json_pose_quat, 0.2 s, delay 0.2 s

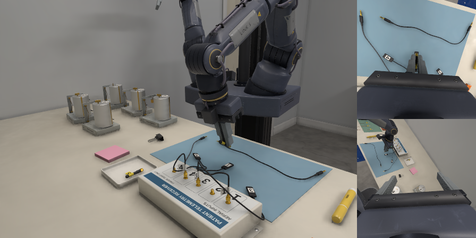R 388 -205 471, 68 43 -59, 71 -58 40, 110. L 536 239 76, -28 11 -95, 9 99 9, 6. Camera 1085 553 346, -72 -62 -32, -65 76 -4
{"right": {"position": [0.388, -0.205, 0.471], "rotation": [0.012, -0.765, -0.460, -0.451], "gripper": 0.110}, "left": {"position": [0.536, 0.239, 0.076], "rotation": [0.143, -0.038, -0.988, -0.050], "gripper": 0.006}}

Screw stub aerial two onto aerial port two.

{"right": {"rotation": [0.011, -0.764, -0.460, -0.452]}, "left": {"position": [0.580, 0.282, 0.087], "rotation": [-0.063, 0.070, -0.994, -0.052], "gripper": 0.000}}
